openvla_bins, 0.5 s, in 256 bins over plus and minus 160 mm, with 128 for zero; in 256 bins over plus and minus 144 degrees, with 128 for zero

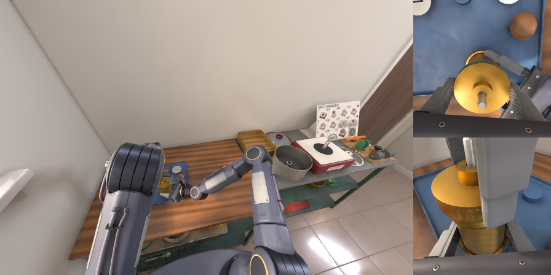R -225 287 766, -85 12 51, 35 -59 72, 60. L -227 230 719, 0 77 63, 100 -1 1, 75. Base. Camera 754, 0 -77 -64

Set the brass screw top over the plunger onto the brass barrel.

128 128 128 128 128 128 107 128 135 134 128 128 128 145 128 128 128
